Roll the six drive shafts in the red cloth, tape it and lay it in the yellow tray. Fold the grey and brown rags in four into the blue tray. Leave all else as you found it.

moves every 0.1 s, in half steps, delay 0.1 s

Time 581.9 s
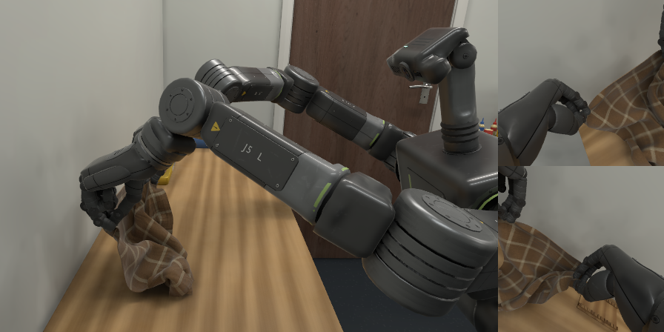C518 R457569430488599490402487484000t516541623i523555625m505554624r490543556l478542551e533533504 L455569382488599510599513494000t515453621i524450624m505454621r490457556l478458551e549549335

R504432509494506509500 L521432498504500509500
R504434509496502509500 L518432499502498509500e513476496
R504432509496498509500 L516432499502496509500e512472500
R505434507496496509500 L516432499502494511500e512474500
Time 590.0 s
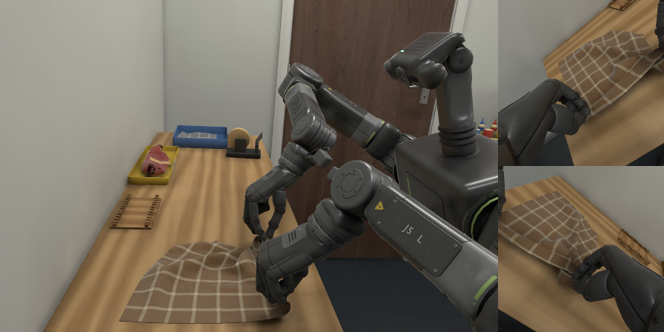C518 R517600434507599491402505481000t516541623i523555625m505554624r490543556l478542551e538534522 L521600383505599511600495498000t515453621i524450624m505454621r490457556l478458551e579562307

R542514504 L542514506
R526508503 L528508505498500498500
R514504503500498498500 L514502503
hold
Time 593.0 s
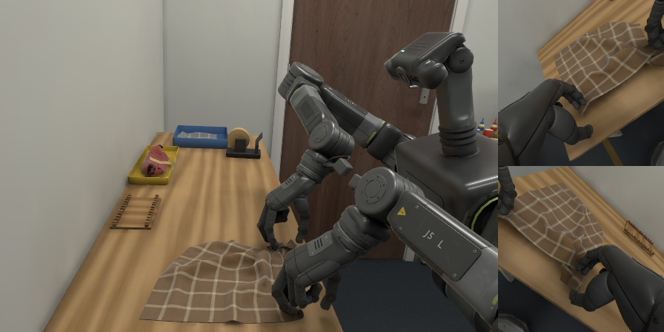C518 R526602435510599493402508480038t515520624i524573625m507574625r490540566l479539560e537533520 L530603384509599509600492497038t515480625i524427625m506427625r490460566l479461559e581563306

R498456512499502506500 L484458497501498508500
R490462519499500506500 L466464496501500508500
R485472524499500504500e519492530 L450476493499500506500
R481478527499500504500 L440482493499500506500
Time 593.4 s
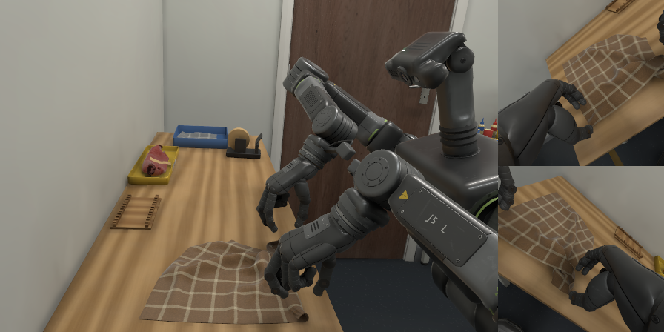C518 R525595438505600493402504481038t515520624i524573625m507574625r490540566l479539560e541530524 L525595383503600509600497498038t515480625i524427625m506427625r490460566l479461559e581561307

R481478527499500504500 L440482493501500506500
R483478527499500504500 L442484493501498508500e484494507
R483478525499500504500 L444484494501498508500
R488484520 L456486496
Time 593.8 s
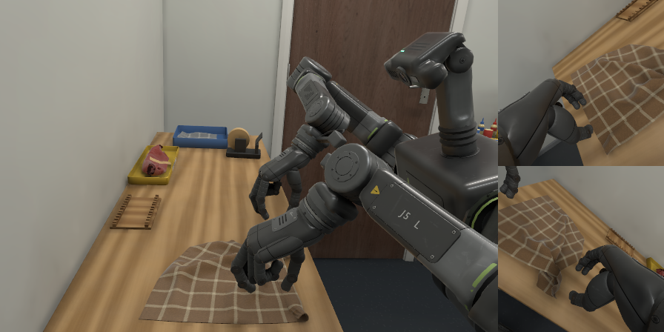C518 R520591443503600492402501481038t515520624i524573625m507574625r490540566l479539560e544530530 L512593381499600509600501498038t515480625i524427625m506427625r490460566l479461559e577560309

R492488513500500502500 L468490496499500504500
R497492508 L486494497
L498496500
hold
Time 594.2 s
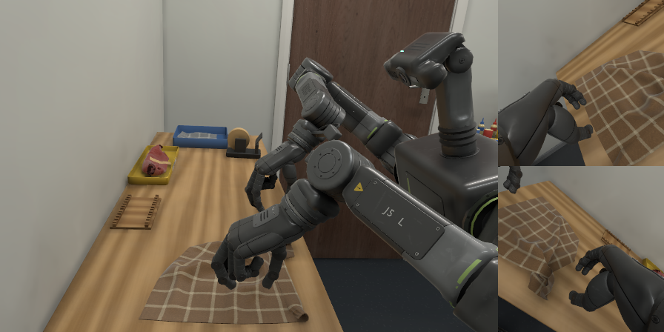C518 R518589445502600492402500481038t515520624i524573625m507574625r490540566l479539560e546531533 L506591380497600509600503498038t515480625i524427625m506427625r490460566l479461559e575560310

hold
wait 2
R495502495500502502500 L500500502
R488506488502504502500 L498504502498500500500
R478510478502506502500 L494510501496502499500
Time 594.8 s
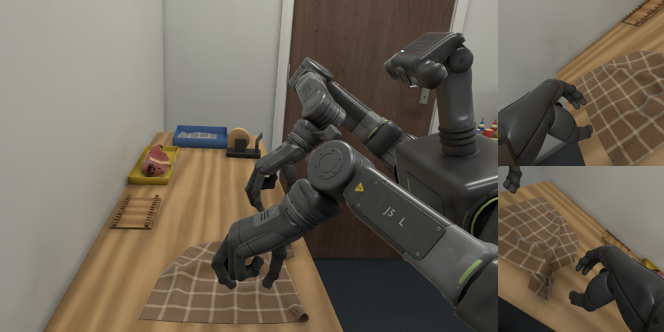C518 R518589445501600492402500481038t515520624i524573625m507574625r490540566l479539560e545531533 L506591380497600509600503498038t515480625i524427625m506427625r490460566l479461559e575560310

R467512470504508503500 L491512502496504499500
R464516465504508503500 L489514502496504501500
R464516465504508503500 L489514502496502501500
R465518467504508503500 L491516502496502499500
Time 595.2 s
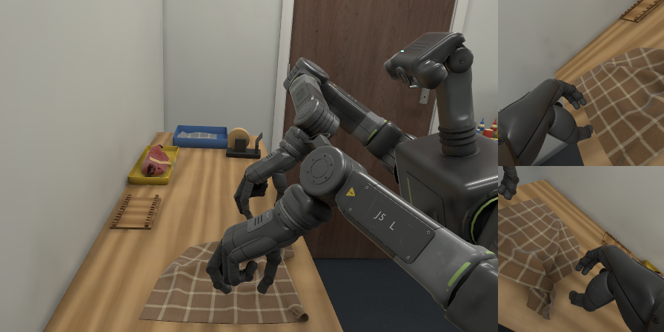C518 R511592439500600494401499486038t515520624i524573625m507574625r490540566l479539560e541531524 L504594380497600507600503496038t515480625i524427625m506427625r490460566l479461559e573560311

R469522472504508503500e480500452 L491518502496502499500
R477532480 L493526503
R484540487500502502500 L496532501
R489536494 L500528502
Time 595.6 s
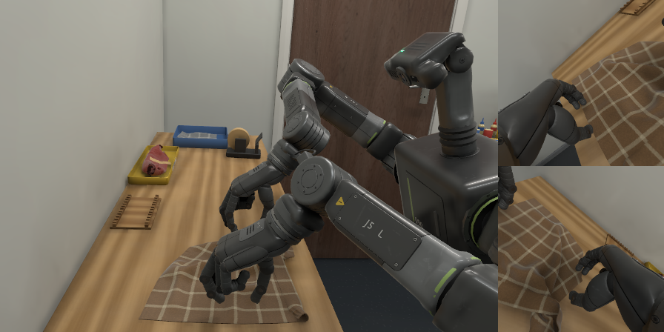C518 R505597433498600497400498491038t515520624i524573625m507574625r490540566l479539560e536531514 L502599380498600504600502495038t515480625i524427625m506427625r490460566l479461559e571562311

R494524497 L500520502
R500510500
hold
hold
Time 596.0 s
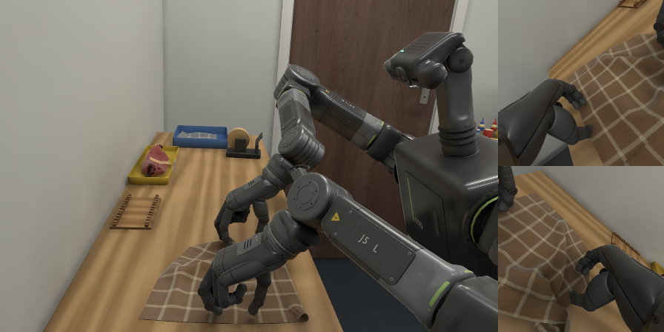C518 R503603431498600497400497491038t515520624i524573625m507574625r490540566l479539560e534535512 L502604380498600504600502495038t515480625i524427625m506427625r490460566l479461559e571564311

hold
R502502502 L502500500
R502504502 L502504500
R502506500 L502506502
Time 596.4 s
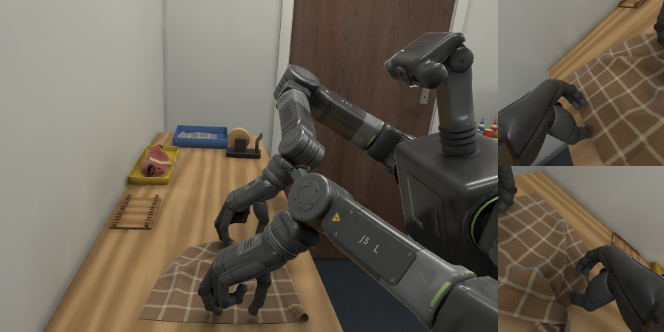C518 R503604432498600497400497491038t515520624i524573625m507574625r490540566l479539560e534535512 L502604380498600504600502495038t515480625i524427625m506427625r490460566l479461559e571564311

R502506500 L502506502
R502508502 L502508502
R502508502 L502508502
R502506502 L502506502
